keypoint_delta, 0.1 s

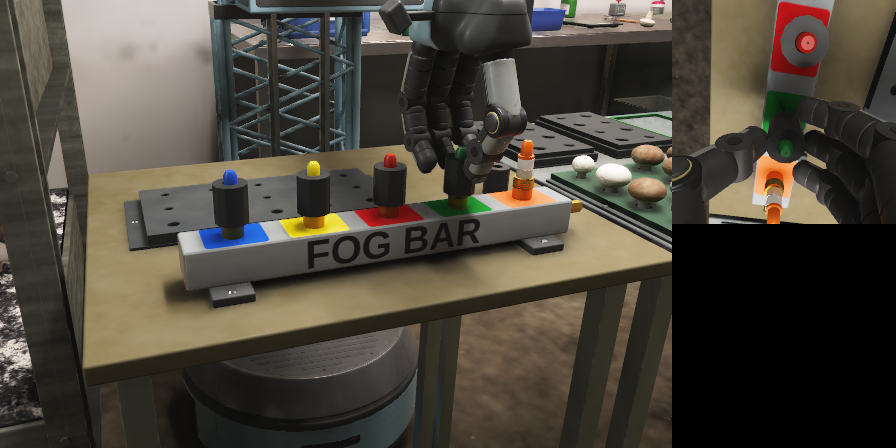R 131 185 625, 0 100 0, -43 0 90, 27, tips 0 -25 175, 30 18 176, 0 25 179, -30 19 176. Camera 293, 0 39 92, 100 0 0

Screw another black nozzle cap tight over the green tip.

R498502500484500511515499490t500508498i500500500m500491498r500500500
